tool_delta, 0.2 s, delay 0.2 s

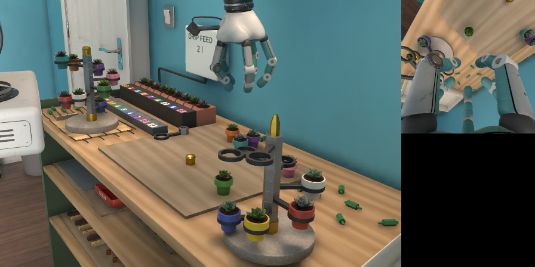R 92 217 963, 10 99 6, 90 -11 43, 54, tips 0 -35 147, 33 -11 146, 20 29 146, -21 28 147, -33 -11 146. Camera 504, 0 33 94, 100 0 0

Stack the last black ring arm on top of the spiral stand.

R616512551503500515499t500499500i501499500m500500500r500501500l500500500
